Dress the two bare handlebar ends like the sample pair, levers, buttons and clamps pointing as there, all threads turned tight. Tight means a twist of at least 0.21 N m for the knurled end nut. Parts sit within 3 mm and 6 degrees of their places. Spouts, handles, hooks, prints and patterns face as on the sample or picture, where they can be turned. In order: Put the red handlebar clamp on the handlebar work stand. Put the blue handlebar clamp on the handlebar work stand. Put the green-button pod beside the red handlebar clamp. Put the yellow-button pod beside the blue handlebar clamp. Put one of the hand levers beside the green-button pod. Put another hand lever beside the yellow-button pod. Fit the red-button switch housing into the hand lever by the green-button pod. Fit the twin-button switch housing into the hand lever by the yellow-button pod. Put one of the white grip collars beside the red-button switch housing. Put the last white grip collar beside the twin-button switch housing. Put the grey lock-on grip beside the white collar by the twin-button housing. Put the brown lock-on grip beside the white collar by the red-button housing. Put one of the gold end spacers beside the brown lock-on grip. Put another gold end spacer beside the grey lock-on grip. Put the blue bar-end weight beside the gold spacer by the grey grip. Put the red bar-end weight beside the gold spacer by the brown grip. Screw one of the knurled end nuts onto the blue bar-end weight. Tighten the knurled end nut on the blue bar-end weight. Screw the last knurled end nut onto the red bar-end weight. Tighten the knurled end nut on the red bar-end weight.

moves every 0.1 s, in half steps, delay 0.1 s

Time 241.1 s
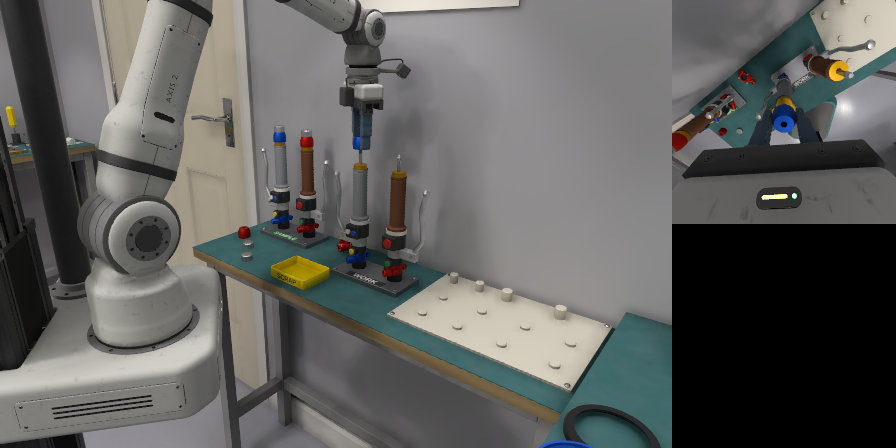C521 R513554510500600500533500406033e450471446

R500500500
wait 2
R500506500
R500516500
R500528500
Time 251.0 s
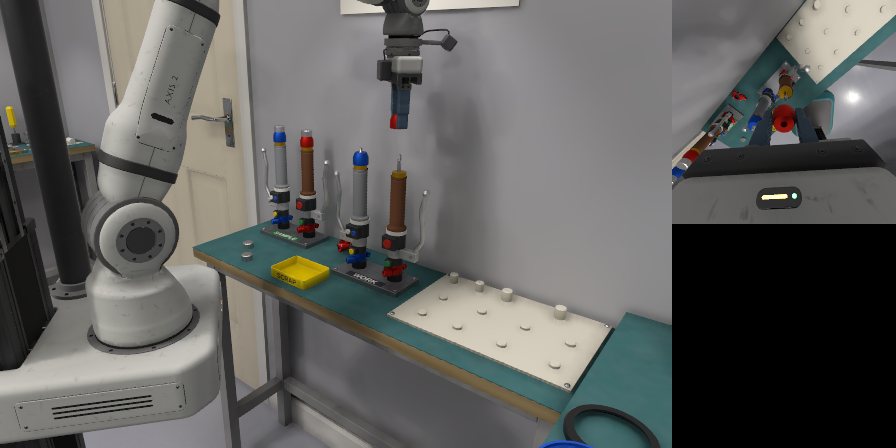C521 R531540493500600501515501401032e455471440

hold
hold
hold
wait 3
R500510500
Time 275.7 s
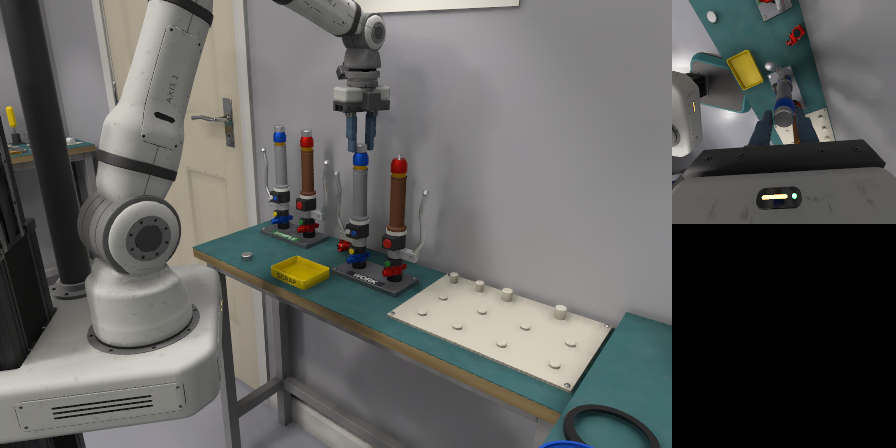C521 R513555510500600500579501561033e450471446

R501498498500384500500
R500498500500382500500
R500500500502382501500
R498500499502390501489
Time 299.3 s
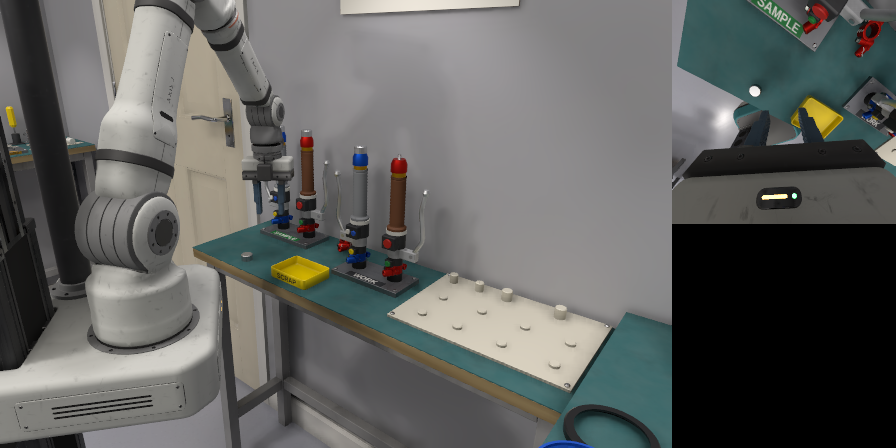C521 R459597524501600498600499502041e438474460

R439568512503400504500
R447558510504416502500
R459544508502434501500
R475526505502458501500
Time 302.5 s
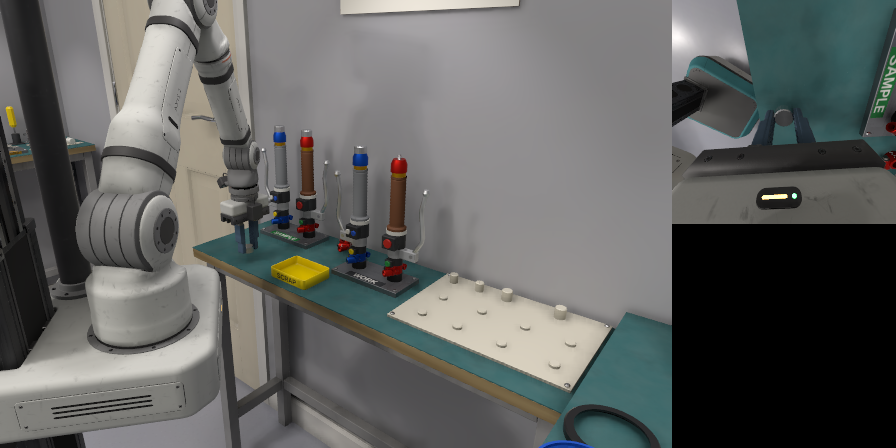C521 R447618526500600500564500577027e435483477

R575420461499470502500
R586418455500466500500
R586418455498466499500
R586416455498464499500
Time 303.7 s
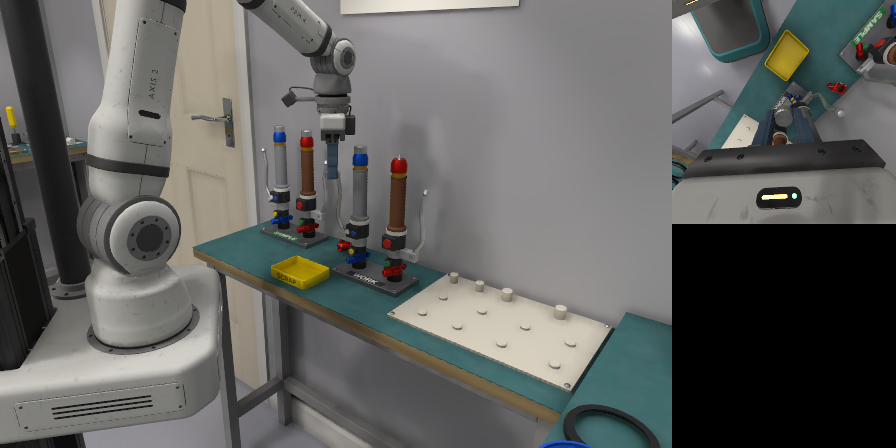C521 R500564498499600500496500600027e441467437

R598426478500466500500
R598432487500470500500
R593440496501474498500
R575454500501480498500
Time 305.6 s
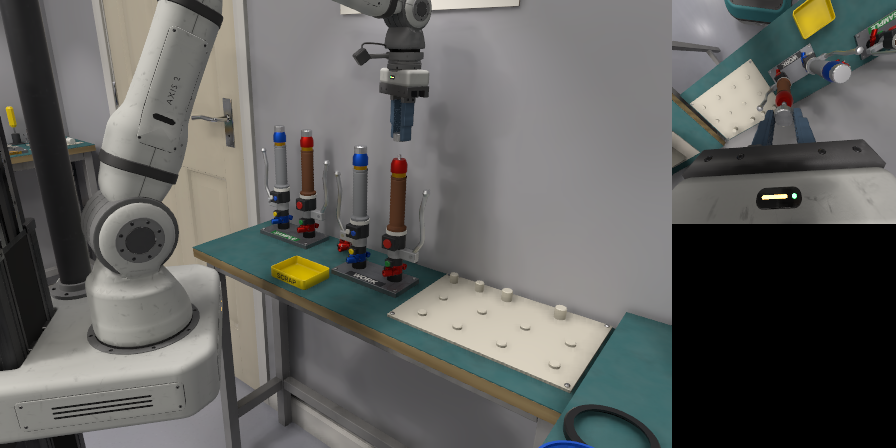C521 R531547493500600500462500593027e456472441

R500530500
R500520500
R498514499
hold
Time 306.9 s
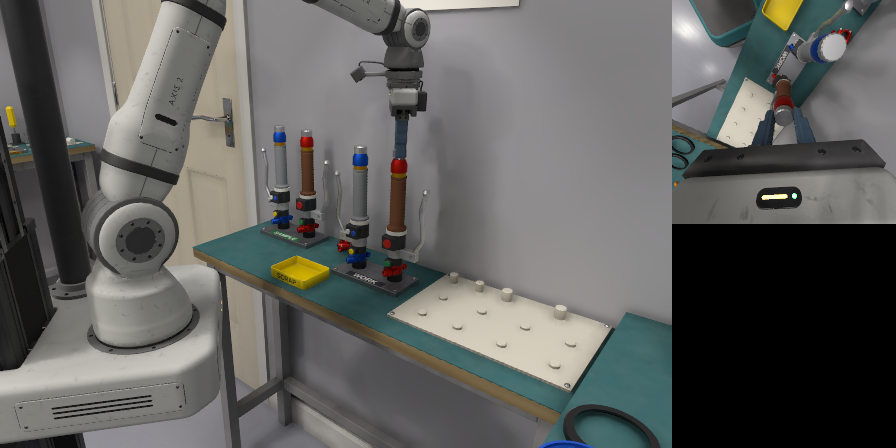C521 R532554493500600500518500598027e457472442

R498502499497620501500
R498502499499618502500
R498502499499618502500
R498502499499618502500
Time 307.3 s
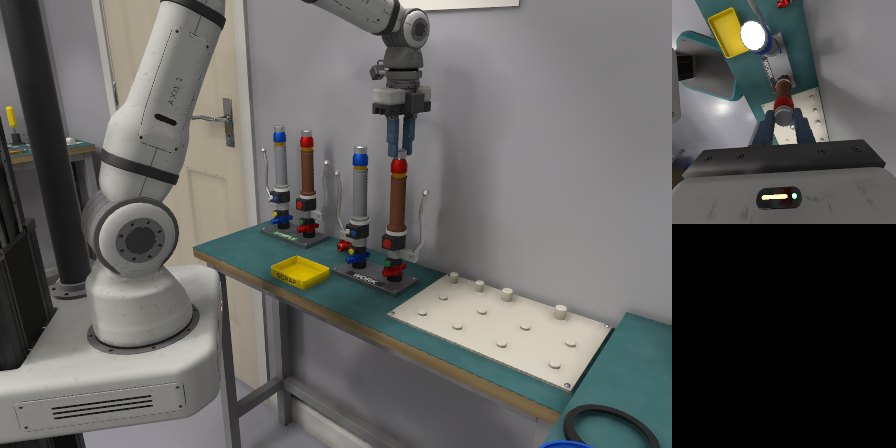C521 R531554493501600500588499548027e457472442

R498502499499618502500
R498502499499618502500
R498502499499618502500
R498502499499618502500
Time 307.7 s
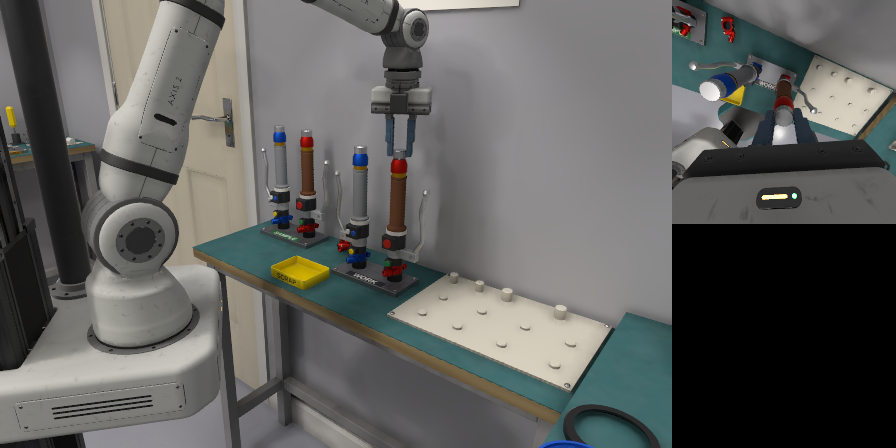C521 R531554493501600500593499463027e457472442

R498502499499618502500
R498502499499618502500
R498502499501618503500
R498502499501620503500
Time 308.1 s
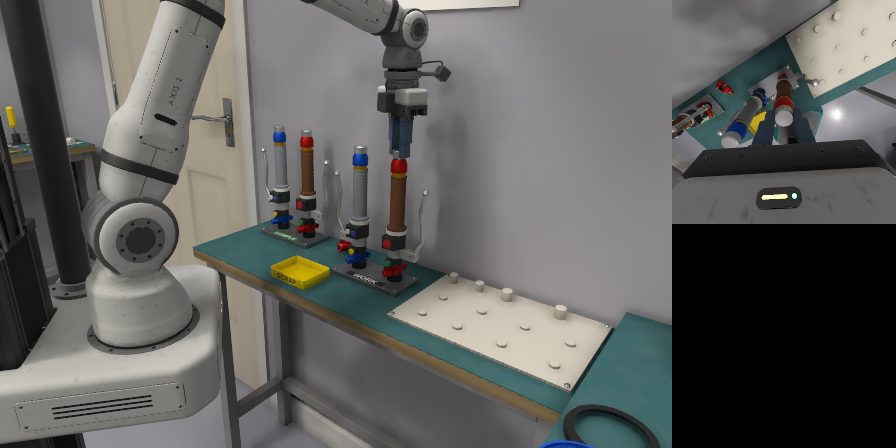C521 R531554493501600500531500405027e457472442

R500502500499620502500
R500502500499618502500
R500502500500618500500
R500502500499618502500
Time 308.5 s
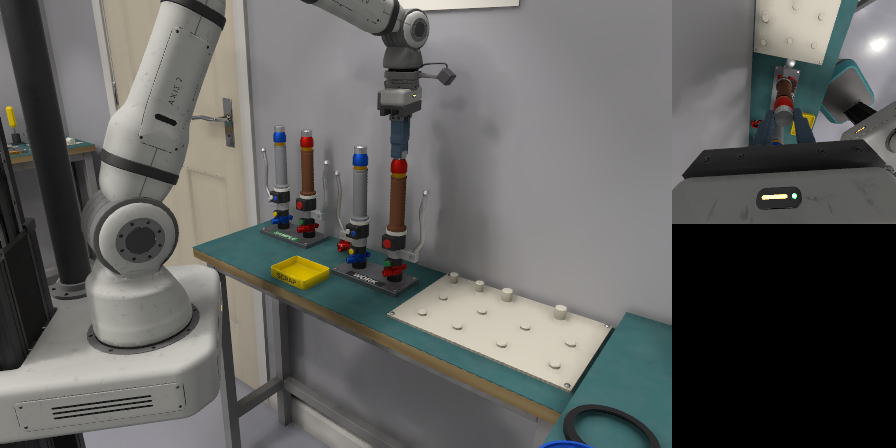C521 R531555493500600500446500416027e457472442

R500502500499618502500
R500502500497618501500
R500502500497618501500
R500502500499618502500
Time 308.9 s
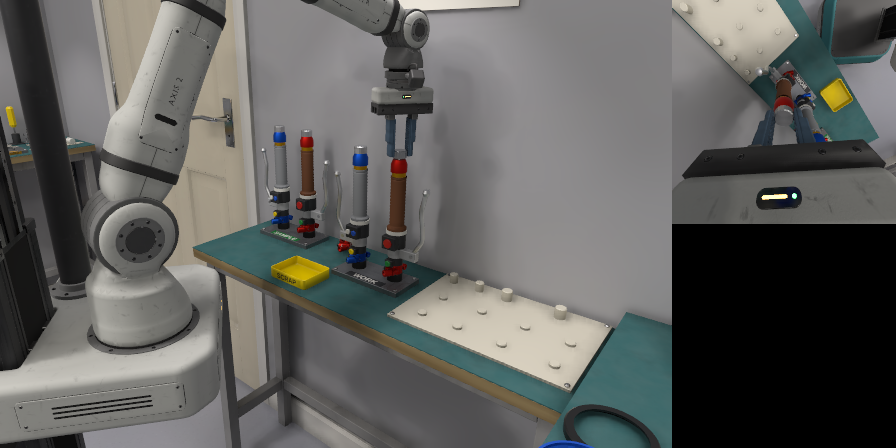C521 R531555493500600500401500488027e457473442

R500502500500612500510
R500502500500578500506
hold
R500500500500466500500
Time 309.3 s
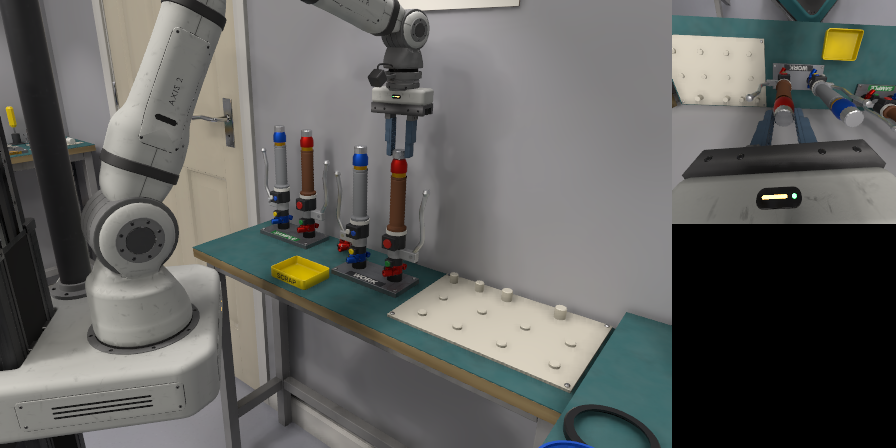C521 R531555493500600500420500560034e457473442

R498500499500410500500
R498500499500386500500
R500500500502382501500
R500498500502382501500
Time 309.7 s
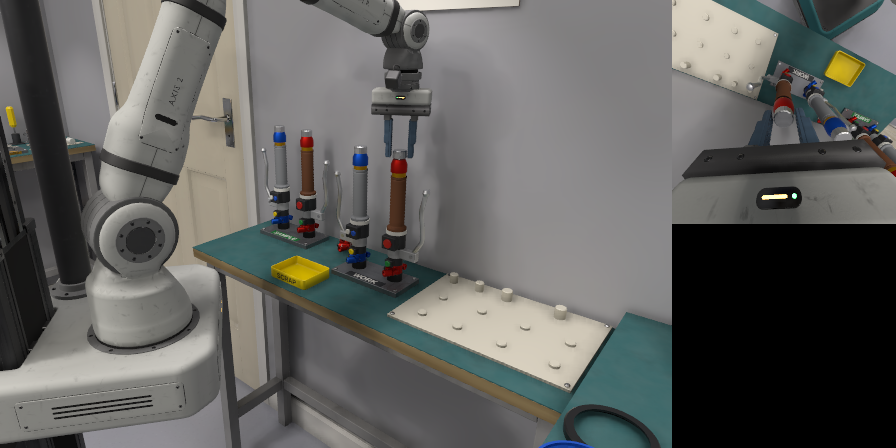C521 R531555493500600500401500513033e457473442

R501498498500382500500
R500500500501382498500
R500500500500382500500
R500500500500384500500
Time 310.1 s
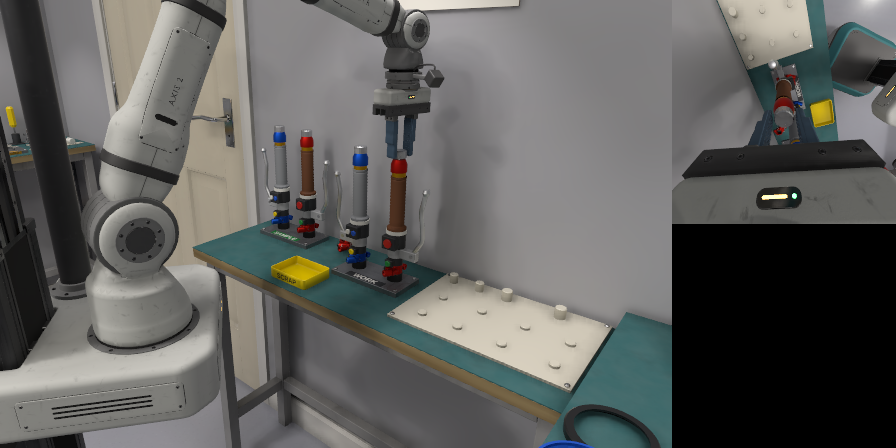C521 R531555493500600500427500432033e457473442

R500500500502384501500
R498500499502382501500
R500498500500382500500
R500500500500382500500
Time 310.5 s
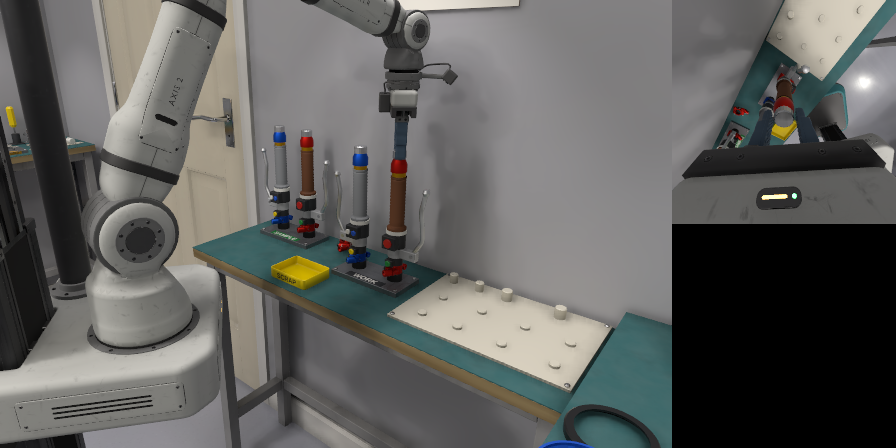C521 R531555493500600500505500400033e457473442

R500500500500382500500
R500500500501382498500
R500498500503382499500
R498500499500382500500
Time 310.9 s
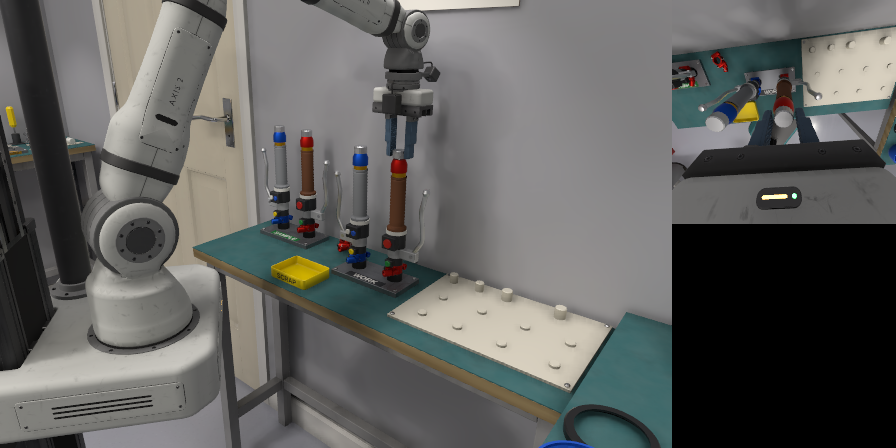C521 R531555493500600500580500440033e457473442

R500500500500382500500
R500500500500382500500
R500500500500384500500
R500500500500384500500
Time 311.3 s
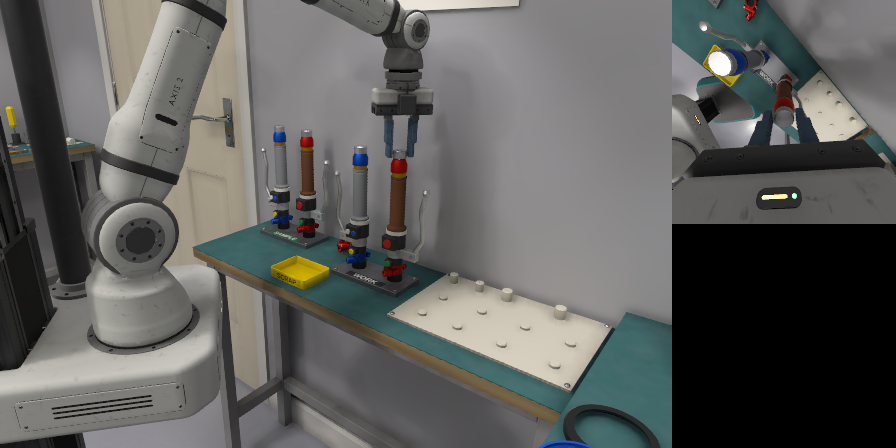C521 R531555493500600500597500524033e457473442

R500500500502382501500
R500498500502382501500
R500498500503382499500
R498500499501382498500
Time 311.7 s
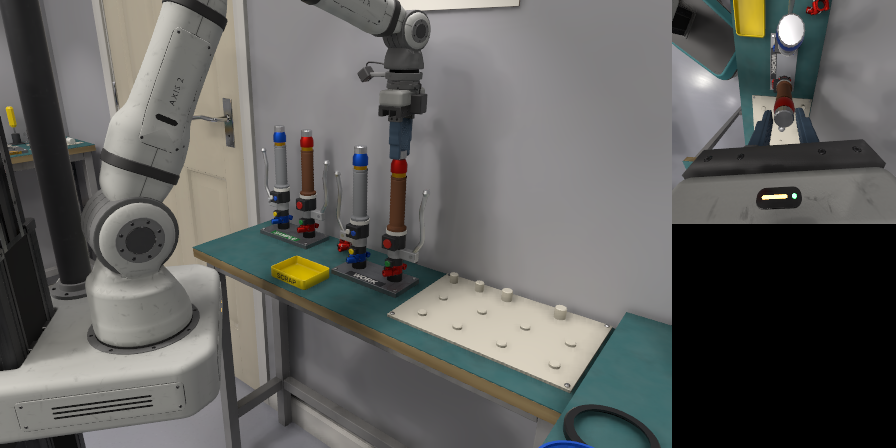C521 R531555493499600500544500590033e458473442

R498500499501390498489
R500500500500424500500
R500500500500462500500
R500500500500486500500
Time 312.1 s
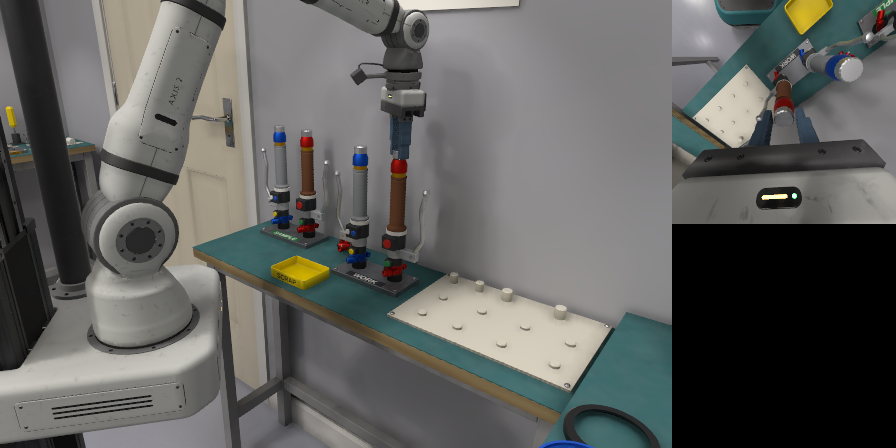C521 R531555493500600500471500596031e457472442

hold
hold
R500500500500500500493
R500500500500500500504
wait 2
R500500500500548500500
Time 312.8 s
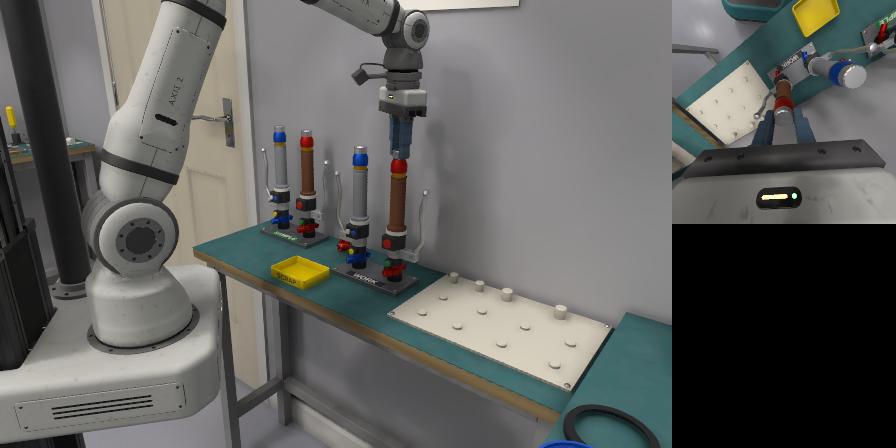C521 R531555493500600500465500593027e457473442

R500500500500598500500
R500500500500616500500
R500500500500616500500
R500500500500618500500
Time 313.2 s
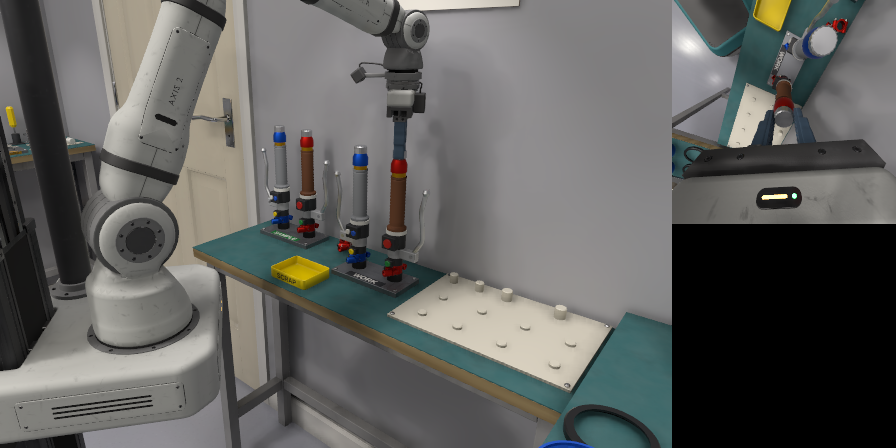C521 R531555493500600500531500595027e457472442

R500500500499618502500
R500500500499618502500
R501500498499618502500
R501500498497618501500
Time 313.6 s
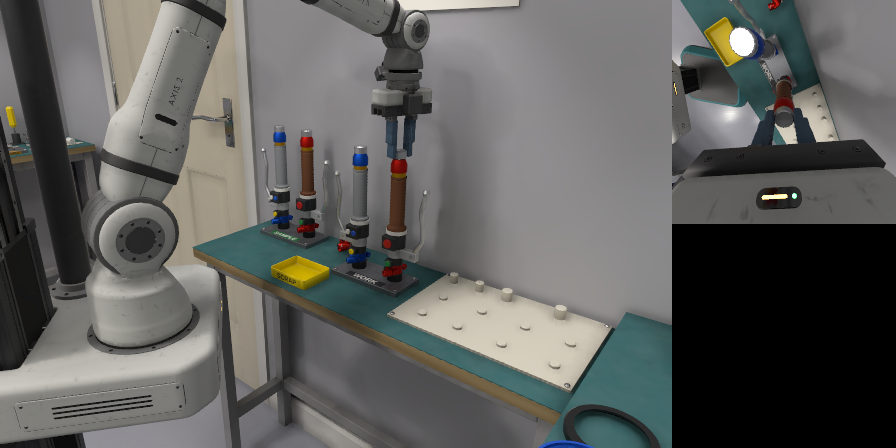C521 R531555493500600501593500537027e457472442

R499500497497618501500
R498500499499618502500
R498500499499618502500
R498500499499618502500
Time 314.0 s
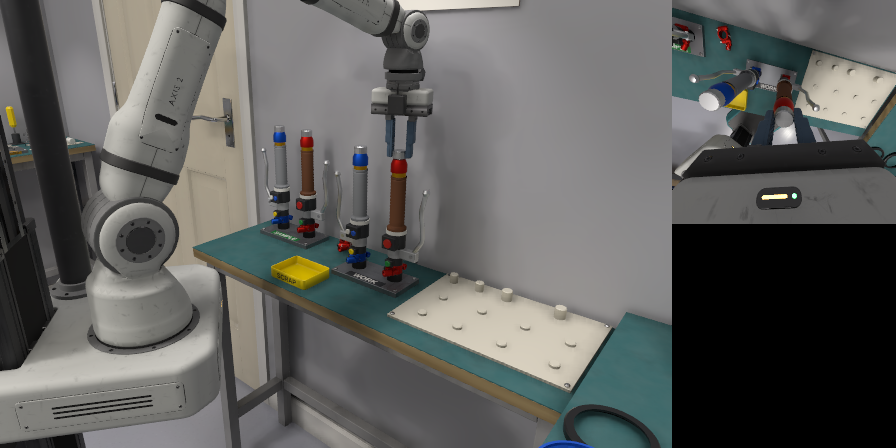C521 R531555493500600500588500452027e457472442

R498500499499618502500
R498500499499618502500
R498500499499618502500
R498500499500618500500
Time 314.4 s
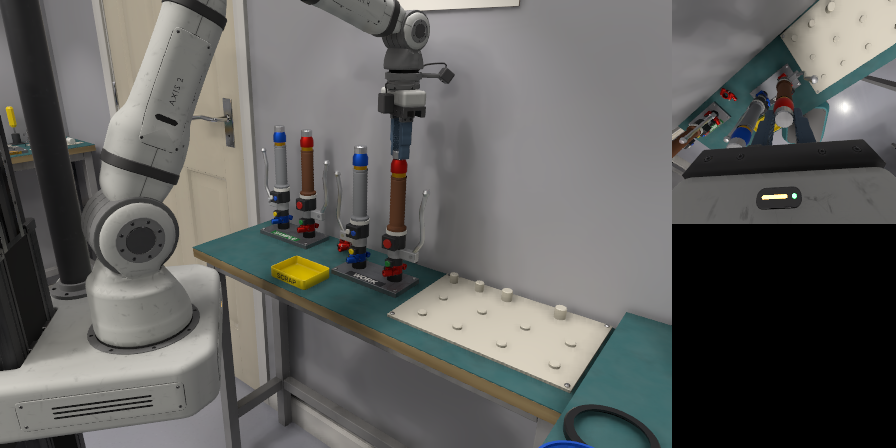C521 R531555493500600500519500402027e457473442

R498500499500616500500
R498500499499616502500
R498500499499618502500
R498500499497618501500
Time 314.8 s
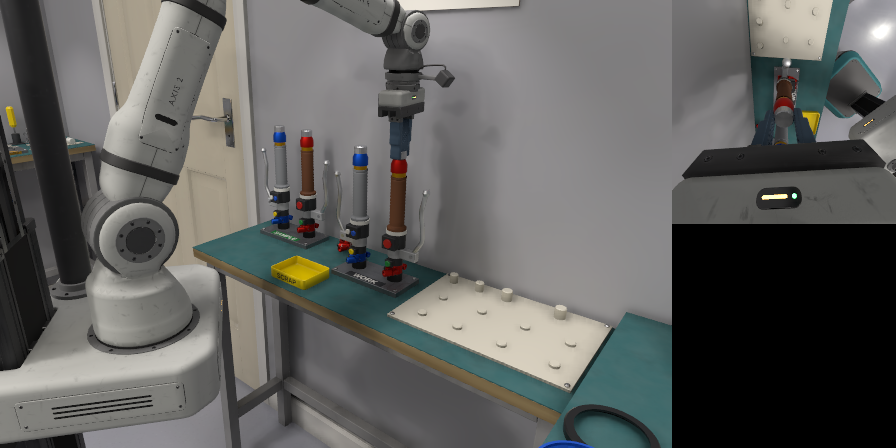C521 R531555493500600501437500422027e457472442

R498500499497618501500
R500500500499618502500
R500500500499618502500
R500500500499618502500
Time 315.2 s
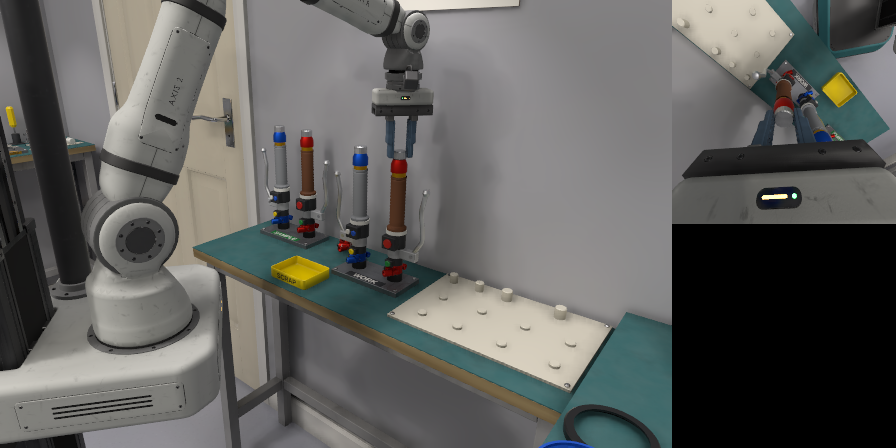C521 R531555493500600500400500499027e457473442

R500500500500610500510
R500500500500576500506
hold
R500500500500466500500
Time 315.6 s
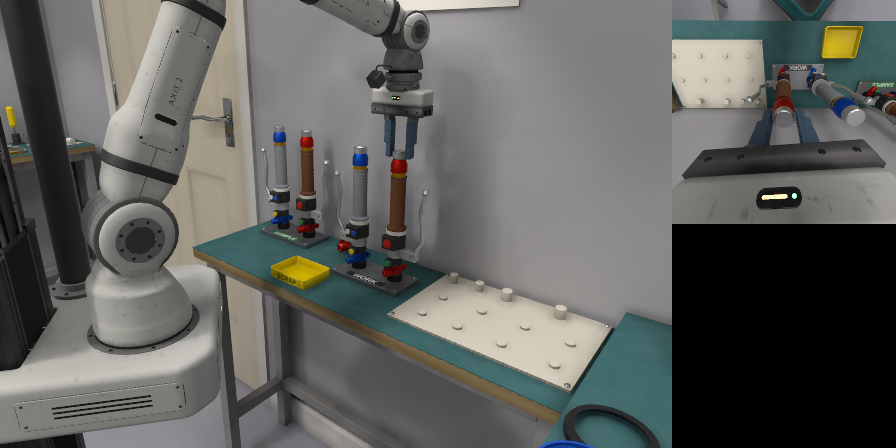C521 R531555493500600500421500561033e457472442

R500500500500412500500
R500500500500388500500
R500500500500382500500
R498498499500382500500
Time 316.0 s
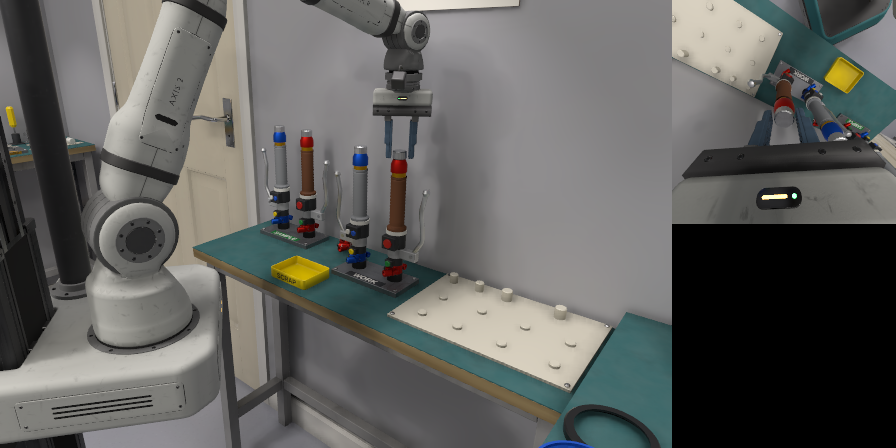C521 R531555493500600500400500502033e458473442

R498498499502382501500
R500500500502382501500
R500500500501382498500
R500500500501382498500
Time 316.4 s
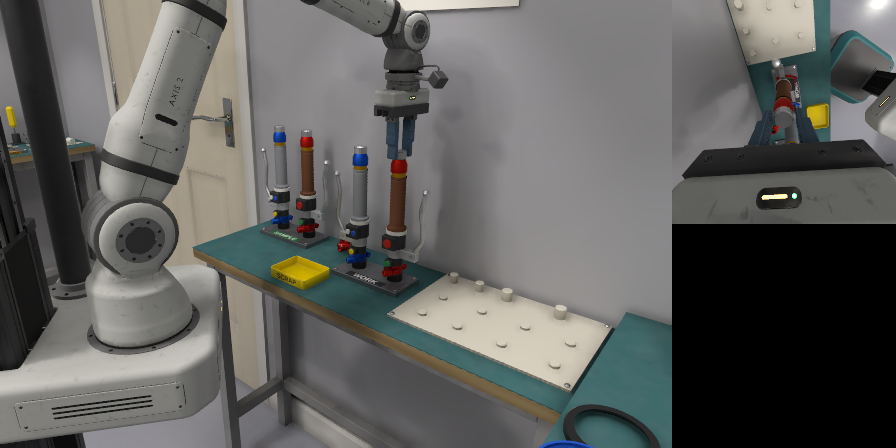C521 R531555493500600500435500424033e458473442

R500498500500382500500
R500500500500382500500
R500500500500382500500
R500500500500384500500
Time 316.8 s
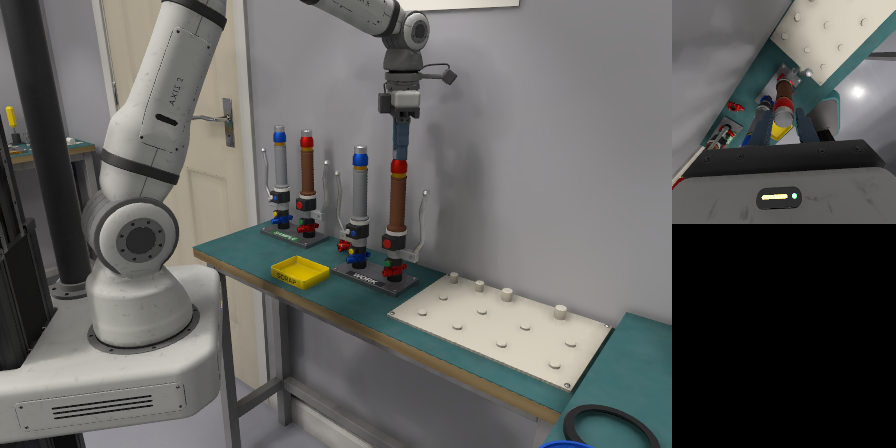C521 R531555493500600500517500401033e457472442

R500500500500384500500
R500500500502382501500
R498498499502382501500
R500500500500382500500
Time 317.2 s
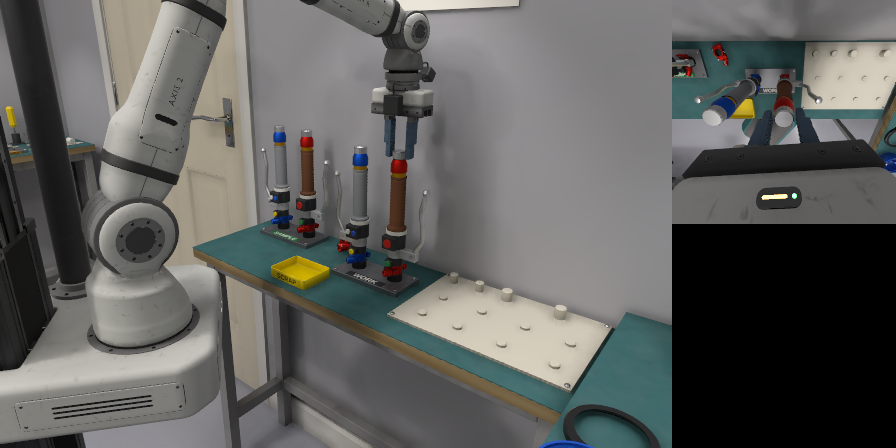C521 R531555493500600500586500450033e457473442

R500500500500382500500
R500500500500382500500
R500500500501382498500
R500500500503382499500
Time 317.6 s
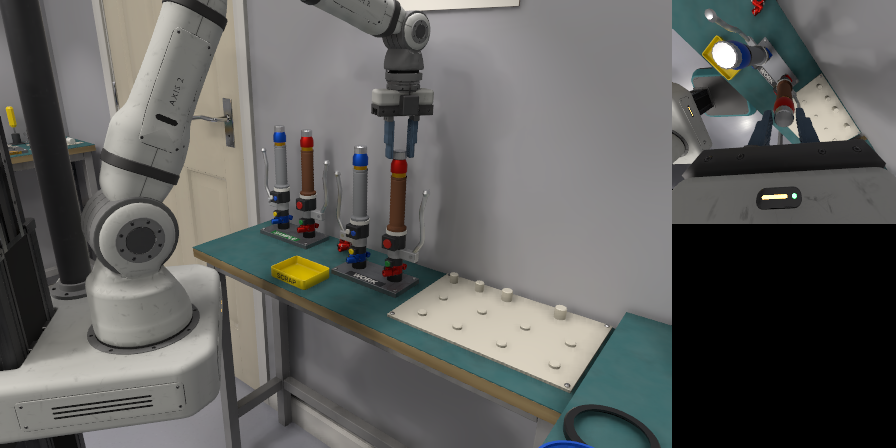C521 R531555493500600500594500534033e458473442

R500498500502384501500
R500498500500384500500
R500500500501382498500
R498500499501382498500
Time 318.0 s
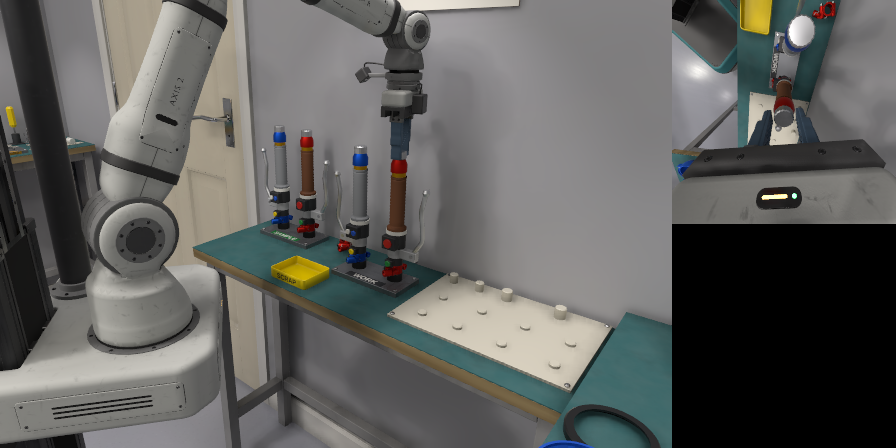C521 R531555493500600500534500594033e458473442

R498500499500388500489
R500500500500422500500
R502500501500462500500
R500500500500486500500
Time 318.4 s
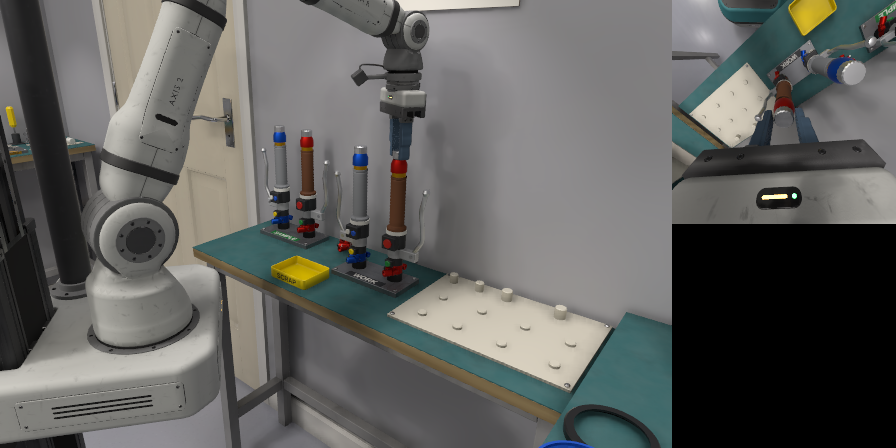C521 R531555493500600500467500595028e457473442

hold
hold
R500500500500502500494
hold
hold
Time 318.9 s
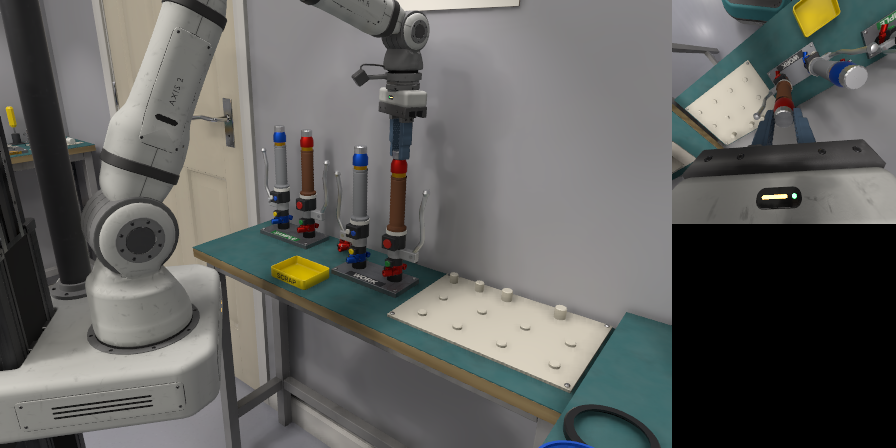C521 R531555493500600500464500593027e458473442

R500500500500548500500
R500500500500598500500
R500500500500616500500
R500500500500616500500
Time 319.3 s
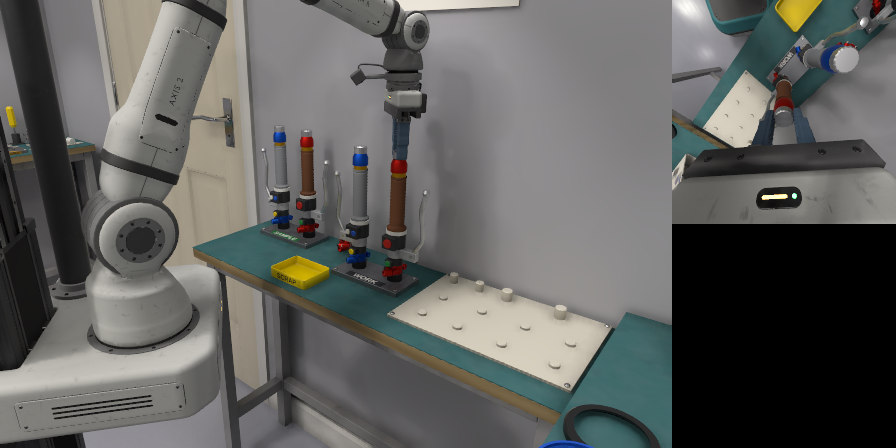C521 R531555493500600500499500600027e458473442

R500500500500618500500
R500500500500618500500
R500500500500618500500
R500500500500618500500
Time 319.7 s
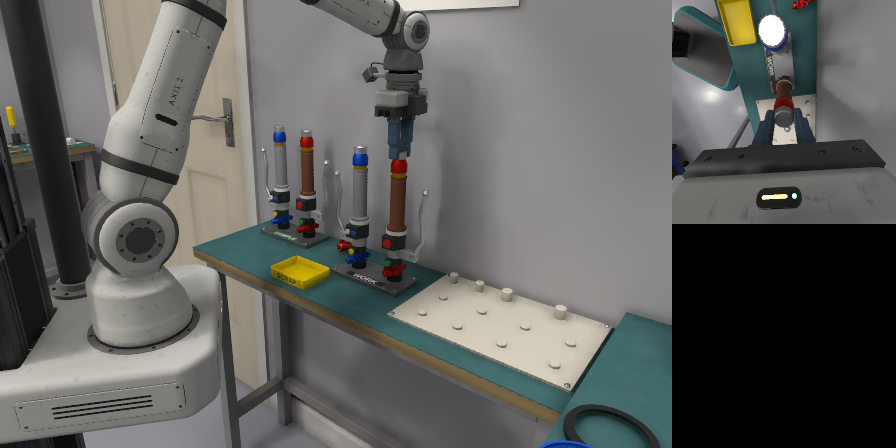C521 R531555493500600500576500565027e457473442

R500500500499618502500
R498500499499618502500
R498500499497618501500
R498500499497618501500
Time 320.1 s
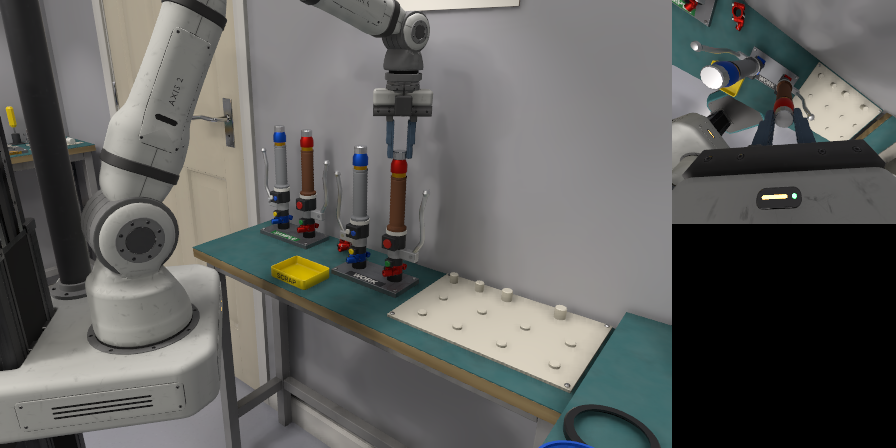C521 R531555493500600500599500483027e457473442

R498500499499618502500
R498500499500618500500
R498500499500618500500
R498500499500618500500
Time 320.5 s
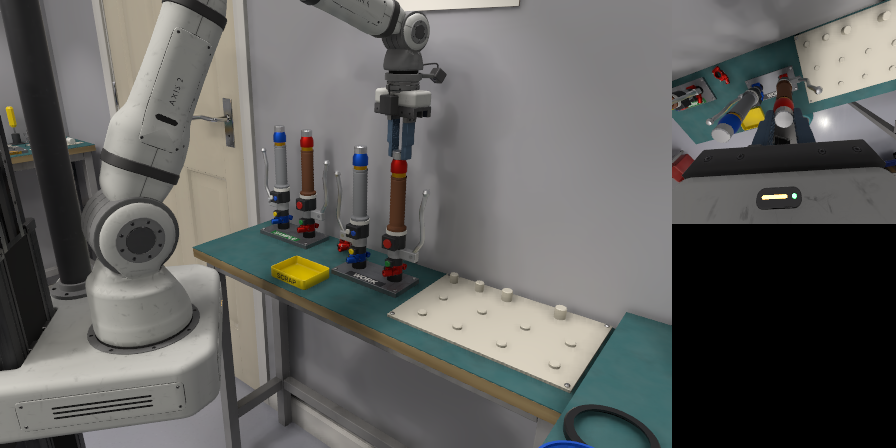C521 R531555493500600500550500413027e457473442

R498500499499616502500
R498500499499616502500
R498500499500618500500
R498500499498618499500
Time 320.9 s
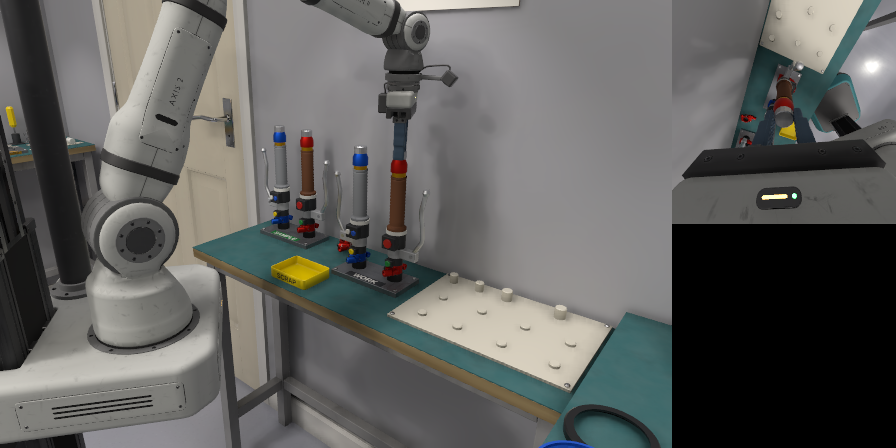C521 R531556493500600500466500406027e458473442

R498500499497618501500
R498500499499618502500
R500500500499618502500
R500500500499618502500
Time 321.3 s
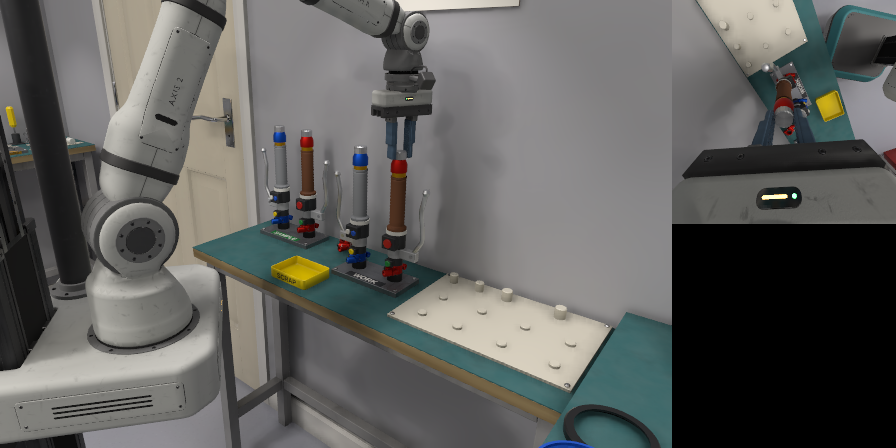C521 R531556493500600500406500467027e457472442

R500500500499618502500
R500500500499612502510
R500500500499576502506
hold
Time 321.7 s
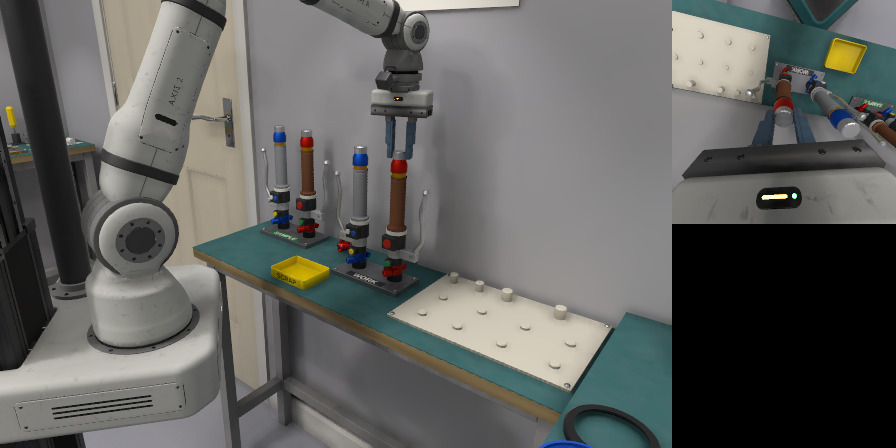C521 R531556493500600500413500550027e457473442

R500500500500466500500
R500500500500412500500
R498498499500386500500
R500500500500382500500
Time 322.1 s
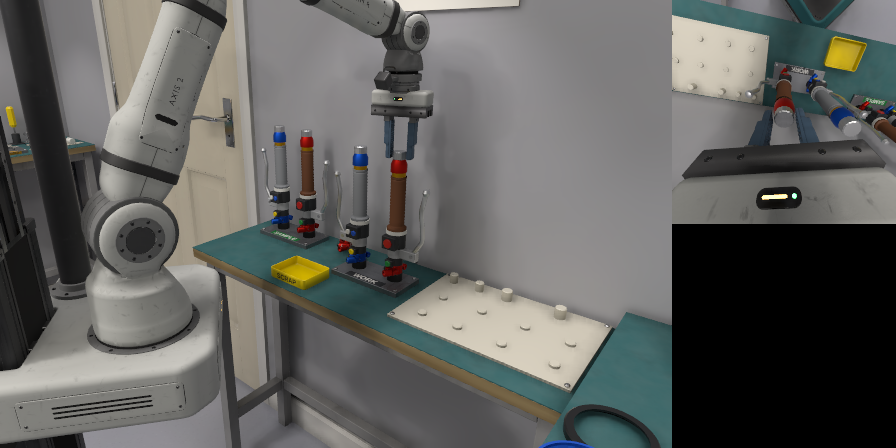C521 R531556493500600500406500534033e458473442

R500500500502382501500
R500500500502382501500
R500498500500384500500
R498498499500384500500
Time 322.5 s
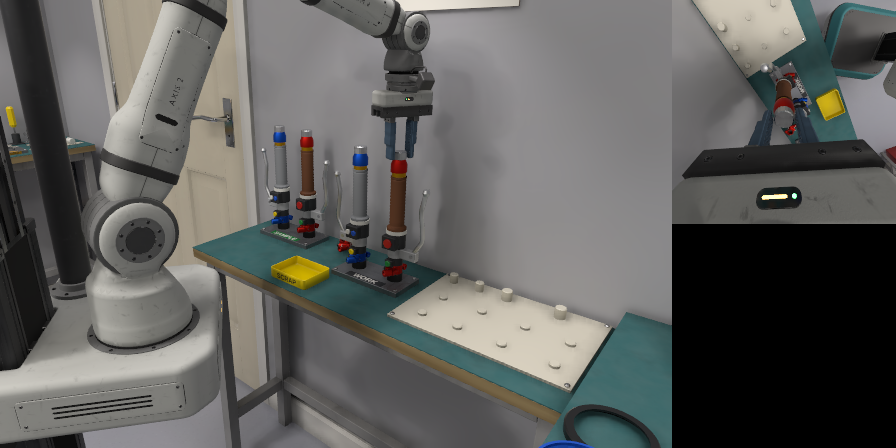C521 R531556493500600500414500449033e458473442

R500500500500382500500
R500500500502382501500
R500500500502382501500
R500500500500382500500
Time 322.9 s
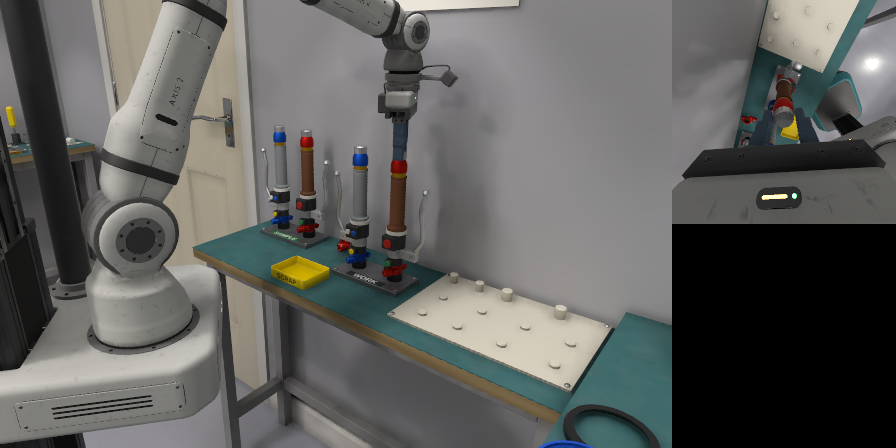C521 R531556493500600500483500401033e458473442

R500500500501382498500
R500500500502382501500
R498498499500382500500
R500500500500382500500
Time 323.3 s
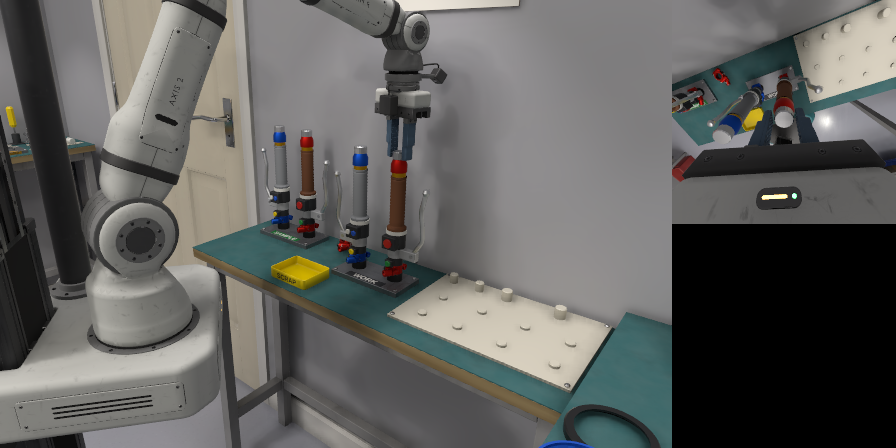C521 R531556493500600500566500424033e458473442

R500500500501382498500
R500500500502384501500
R498498499500384500500
R500500500500382500500
